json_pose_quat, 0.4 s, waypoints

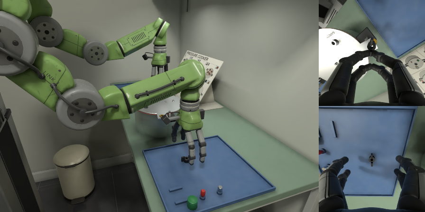R 460 -184 64, 1 0 -100, 9 100 0, 112, tips 18 -63 147, 18 65 147, -18 65 147, -18 -65 147. L 548 209 173, 0 0 -100, 75 67 0, 0, tips 19 5 146, 18 -10 146, -18 -4 145, -18 5 144. Base. Camera 141 -639 465, 39 83 -41, 90 -43 -1
{"right": {"position": [0.460, -0.184, 0.064], "rotation": [0.003, 0.047, 0.999, -0.001], "gripper": 0.112, "thumb": [0.018, -0.063, 0.147], "index": [0.018, 0.065, 0.147], "middle": [-0.018, 0.065, 0.147], "ring": [-0.018, -0.065, 0.147]}, "left": {"position": [0.548, 0.209, 0.173], "rotation": [0.001, -0.409, -0.912, 0.001], "gripper": 0.000, "thumb": [0.019, 0.005, 0.146], "index": [0.018, -0.010, 0.146], "middle": [-0.018, -0.004, 0.145], "ring": [-0.018, 0.005, 0.144]}, "base": [0.000, 0.000, 0.000]}

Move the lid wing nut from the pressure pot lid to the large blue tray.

{"right": {"position": [0.456, -0.164, 0.125], "rotation": [0.002, -0.081, 0.997, 0.000], "gripper": 0.086, "thumb": [0.018, -0.054, 0.147], "index": [0.018, 0.046, 0.146], "middle": [-0.018, 0.047, 0.147], "ring": [-0.018, -0.048, 0.147]}, "left": {"position": [0.570, 0.293, 0.111], "rotation": [0.001, -0.422, -0.907, -0.002], "thumb": [0.019, -0.024, 0.126], "index": [0.018, 0.033, 0.113], "middle": [-0.018, 0.032, 0.115], "ring": [-0.018, -0.032, 0.116]}}
